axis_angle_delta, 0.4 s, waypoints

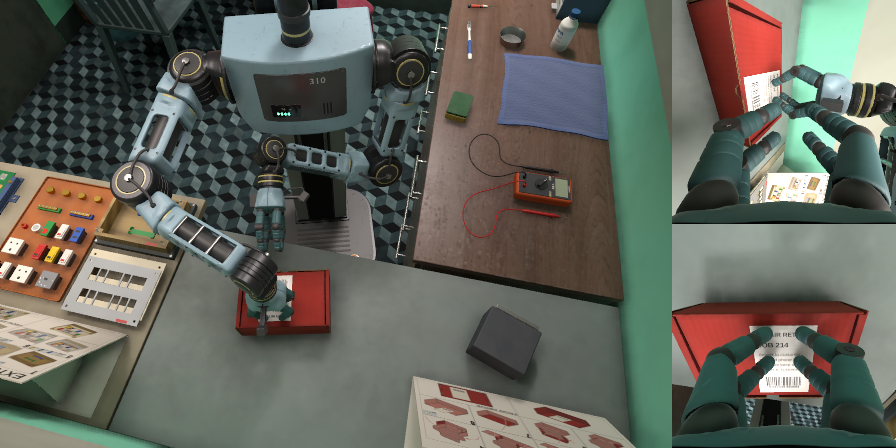R 524 -106 888, 1 0 -100, -5 -100 0, 23, tips 19 -19 132, 19 19 132, -19 19 131, -19 -19 131. L 391 -101 952, 91 -4 -41, 41 -2 91, 24, tips 18 29 131, 19 -11 131, -19 -11 131, -19 30 132. Base. Camera 823 47 1834, -48 1 -88, 7 100 -3

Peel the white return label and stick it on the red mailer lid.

right position: -2.0 0.0 -0.7; rotation: -0.61 0.54 -0.57 0.5; gripper: 2.1; thumb: 0.0 0.1 -0.1; index: 0.0 -0.1 -0.1; middle: 0.0 0.0 0.1; ring: 0.0 0.0 0.0
left position: -0.2 0.0 0.1; rotation: -0.14 -0.98 -0.17 0.1; thumb: 0.0 0.0 0.0; index: 0.0 0.0 0.0; middle: 0.0 0.1 0.0; ring: 0.0 0.0 0.0
base: 0.1 0.0 0.0
